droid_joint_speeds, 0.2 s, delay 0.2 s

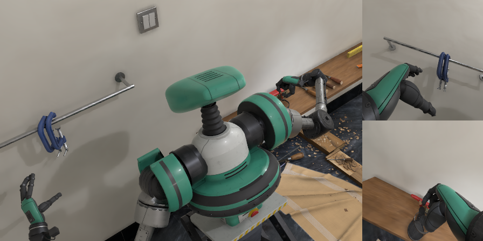R joints -1 54 45 63 100 -71 -53, 417 -657 722, 25 27 -93, 96 2 26, 0, tips 18 35 106, 19 54 108, 7 44 65, -10 42 58, -22 41 52. L joints 167 144 -137 90 164 -56 -59, 445 504 883, 69 -72 -5, -51 -44 -74, 96, tips 15 12 123, 21 -106 124, 4 -106 125, -13 -107 122, -28 -104 102. Torso joints 130. Camera -564 498 1888, 65 -38 -66, -56 -82 -9

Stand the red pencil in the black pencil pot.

[0.23, 0.21, -0.32, -0.26, -0.07, 0.09, 0.71, 1.00, 0.000, 0.000, 0.000, 0.000, 0.000, 0.000, 0.000, 0.000, 0.000, 0.000, 0.000, 0.000, 0.000, 0.000, 0.000, 0.00, 0.00, 0.00, 0.00, 0.00, 0.00, 0.00, 0.00, 0.000, 0.000, 0.000, 0.000, 0.000, 0.000, 0.000, 0.000, 0.000, 0.000, 0.000, 0.000, 0.000, 0.000, 0.000, 0.000]
